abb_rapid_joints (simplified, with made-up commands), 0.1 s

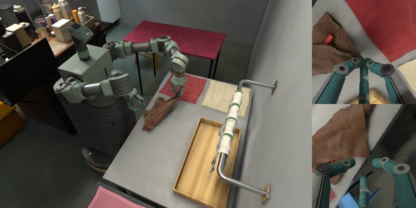R joints 113 -3 -110 141 -147 107 113, 354 5 819, 57 0 -82, -82 0 -57, 40, tips 0 -28 146, 24 14 146, -24 14 147. L joints 97 27 -84 83 -128 123 92, 557 147 880, 0 0 -100, 19 98 0, 0, tips 0 7 149, 8 -4 149, -8 -4 150. Torso joints 200. Base. Camera 839 -732 1769, -31 61 -73, 91 41 -4
T_ROB_R: MoveAbsJ [112.8,-2.8,-109.9,141.3,-146.5,106.8,112.6], v10, fine, tool0;
T_ROB_R: g_MoveTo 39.7;
T_ROB_R: Set_thumb [0.0,-28.2,146.4];
T_ROB_R: Set_index [23.8,13.8,146.4];
T_ROB_R: Set_middle [-24.4,13.7,146.9];
T_ROB_L: MoveAbsJ [97.1,27.3,-84.4,83.0,-127.9,123.4,92.3], v10, fine, tool0;
T_ROB_L: g_MoveTo 0.3;
T_ROB_L: Set_thumb [0.0,7.3,149.0];
T_ROB_L: Set_index [7.7,-3.7,149.5];
T_ROB_L: Set_middle [-7.7,-4.0,149.6];
Set_torso [199.8];
Set_base [0.0,0.0,0.0];

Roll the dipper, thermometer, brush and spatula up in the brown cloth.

T_ROB_R: MoveAbsJ [112.7,-2.4,-110.3,141.4,-146.8,106.6,112.5], v20, fine, tool0;
T_ROB_R: g_MoveTo 41.9;
T_ROB_R: Set_thumb [0.0,-29.1,146.4];
T_ROB_R: Set_index [24.2,14.2,146.8];
T_ROB_R: Set_middle [-25.4,14.7,146.9];
T_ROB_L: MoveAbsJ [97.1,27.3,-84.3,83.4,-128.0,123.4,92.7], v20, fine, tool0;
T_ROB_L: g_MoveTo 10.3;
T_ROB_L: Set_thumb [0.0,-9.4,140.1];
T_ROB_L: Set_index [-13.2,7.3,136.5];
T_ROB_L: Set_middle [13.2,7.0,136.7];
